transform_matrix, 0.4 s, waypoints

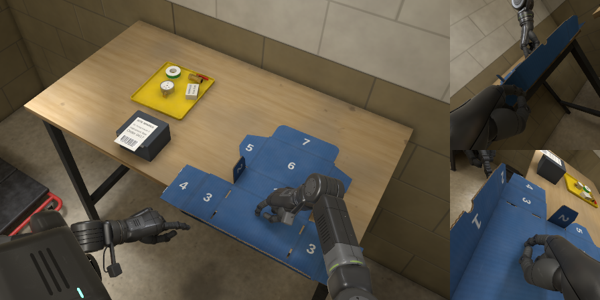R 565 -65 878, -11 -10 -99, 21 97 -12, 0, tips 33 78 95, 28 110 121, 5 40 64, -10 38 59, -22 38 54. L 378 171 856, 36 -20 -91, -80 44 -42, 0, tips 32 -78 94, 29 -110 121, 6 -40 64, -10 -37 59, -22 -37 55. Base. Camera 5 -254 1870, 54 35 -77, 54 -84 0
right matrix: -0.972 0.206 -0.109 0.565 0.218 0.970 -0.104 -0.065 0.084 -0.125 -0.989 0.878; gripper: 0.000; thumb: 0.033 0.078 0.095; index: 0.028 0.110 0.121; middle: 0.005 0.040 0.064; ring: -0.010 0.038 0.059; little: -0.022 0.038 0.054
left matrix: -0.482 -0.797 0.365 0.378 -0.876 0.437 -0.203 0.171 0.003 -0.418 -0.909 0.856; gripper: 0.000; thumb: 0.032 -0.078 0.094; index: 0.029 -0.110 0.121; middle: 0.006 -0.040 0.064; ring: -0.010 -0.037 0.059; little: -0.022 -0.037 0.055
base: 0.000 0.000 0.000

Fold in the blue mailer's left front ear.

right matrix: -0.973 0.201 -0.115 0.563 0.217 0.965 -0.150 -0.067 0.081 -0.171 -0.982 0.867; thumb: 0.032 0.078 0.095; index: 0.030 0.103 0.124; middle: 0.005 0.040 0.065; ring: -0.010 0.037 0.059; little: -0.021 0.037 0.055
left matrix: -0.480 -0.797 0.367 0.379 -0.878 0.435 -0.202 0.187 0.001 -0.419 -0.908 0.850; middle: 0.006 -0.041 0.064; ring: -0.009 -0.038 0.059; little: -0.022 -0.037 0.056
